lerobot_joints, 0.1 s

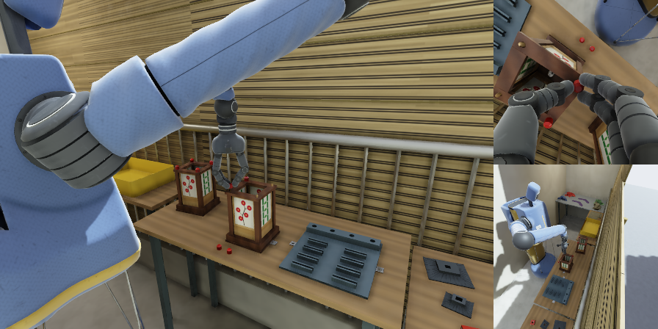R joints 121 27 -114 132 -65 14 57, 545 -66 234, 0 0 -100, -71 71 -1, 6, tips 0 -14 177, 15 14 178, -15 13 178. Torso joints 662. Base. Camera -55 -762 595, 66 68 -31, 71 -71 -4
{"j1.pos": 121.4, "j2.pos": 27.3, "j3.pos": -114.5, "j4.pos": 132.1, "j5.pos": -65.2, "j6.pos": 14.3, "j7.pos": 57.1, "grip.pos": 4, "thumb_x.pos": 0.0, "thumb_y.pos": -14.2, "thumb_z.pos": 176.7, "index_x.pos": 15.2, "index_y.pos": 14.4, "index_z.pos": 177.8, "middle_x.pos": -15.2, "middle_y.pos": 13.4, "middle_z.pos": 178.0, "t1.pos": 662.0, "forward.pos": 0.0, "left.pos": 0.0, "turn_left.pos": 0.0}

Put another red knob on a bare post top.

{"j1.pos": 121.4, "j2.pos": 27.2, "j3.pos": -114.4, "j4.pos": 132.1, "j5.pos": -65.2, "j6.pos": 14.3, "j7.pos": 57.2, "grip.pos": 0, "thumb_x.pos": 0.0, "thumb_y.pos": -8.9, "thumb_z.pos": 174.6, "index_x.pos": 15.2, "index_y.pos": 12.4, "index_z.pos": 177.0, "middle_x.pos": -15.2, "middle_y.pos": 8.9, "middle_z.pos": 176.3, "t1.pos": 662.0, "forward.pos": 0.0, "left.pos": 0.0, "turn_left.pos": 0.0}
